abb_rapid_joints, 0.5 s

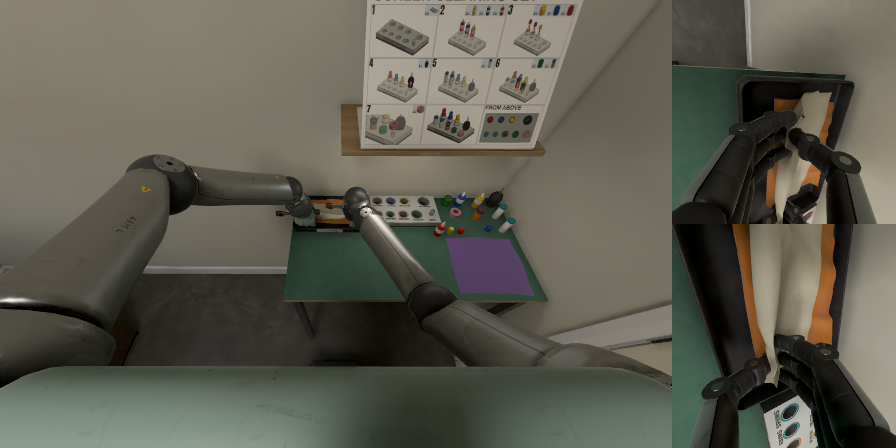R joints 29 -4 -27 60 7 -63 21, 705 -60 44, 46 0 -89, 89 0 46, 0, tips 0 -18 143, 23 -4 145, 0 -1 146, -23 -3 145. L joints 79 13 -125 66 -36 -19 -34, 687 109 45, 47 -1 -88, 88 0 47, 0, tips 0 14 144, 23 4 144, 0 -2 148, -23 2 144. Torso joints 867. Base. Head 0 54. Camera 130 1 784, 58 0 -81, 0 -100 0
T_ROB_R: MoveAbsJ [29.2,-3.9,-26.7,60.0,6.5,-63.0,21.1], vmax, fine, tool0;
T_ROB_R: g_MoveTo 0.0;
T_ROB_R: Set_thumb [0.0,-18.4,143.4];
T_ROB_R: Set_index [23.0,-3.6,144.9];
T_ROB_R: Set_middle [0.0,-1.1,145.9];
T_ROB_R: Set_ring [-23.0,-3.3,145.1];
T_ROB_L: MoveAbsJ [79.1,12.9,-125.0,66.2,-35.7,-19.4,-34.3], vmax, fine, tool0;
T_ROB_L: g_MoveTo 0.0;
T_ROB_L: Set_thumb [0.0,14.2,143.8];
T_ROB_L: Set_index [23.0,3.9,144.5];
T_ROB_L: Set_middle [0.0,-2.4,147.7];
T_ROB_L: Set_ring [-23.0,1.7,144.5];
Set_torso [867.5];
Set_base [0.0,0.0,0.0];
Set_head [0.1,54.3];

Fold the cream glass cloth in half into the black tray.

T_ROB_R: MoveAbsJ [28.3,-3.6,-26.8,61.6,6.6,-64.0,21.0], vmax, fine, tool0;
T_ROB_R: Set_thumb [0.0,-15.8,142.5];
T_ROB_R: Set_index [23.0,-3.3,145.1];
T_ROB_R: Set_middle [0.0,-4.2,144.6];
T_ROB_R: Set_ring [-23.0,-3.0,145.1];
T_ROB_L: MoveAbsJ [79.0,13.1,-125.1,66.5,-35.6,-19.6,-34.3], vmax, fine, tool0;
T_ROB_L: Set_thumb [0.0,10.1,142.1];
T_ROB_L: Set_index [23.0,4.2,144.9];
T_ROB_L: Set_middle [0.0,3.9,144.7];
T_ROB_L: Set_ring [-23.0,1.8,144.4];
